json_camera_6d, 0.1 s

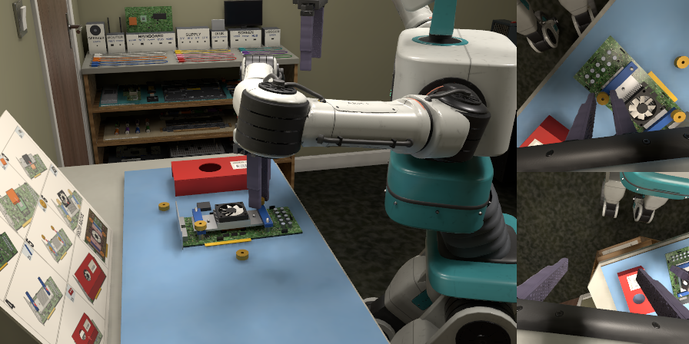R 123 -265 1228, 0 91 41, -26 40 -88, 128. L 1 53 1065, 0 91 42, -43 38 -82, 27. Base. Camera 1393, 0 -91 -41
{"right": {"position": [0.123, -0.265, 1.228], "rotation": [0.965, 0.109, -0.238, -0.262, 0.399, -0.879], "gripper": 0.128}, "left": {"position": [0.001, 0.053, 1.065], "rotation": [0.904, 0.182, -0.387, -0.428, 0.378, -0.821], "gripper": 0.027}, "base": [0.000, 0.000, 0.000]}

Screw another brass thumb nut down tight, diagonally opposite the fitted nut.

{"right": {"position": [0.123, -0.265, 1.228], "rotation": [0.965, 0.109, -0.238, -0.262, 0.399, -0.879], "gripper": 0.128}, "left": {"position": [0.002, 0.053, 1.065], "rotation": [0.902, 0.184, -0.392, -0.433, 0.377, -0.819], "gripper": 0.032}, "base": [0.000, 0.000, 0.000]}
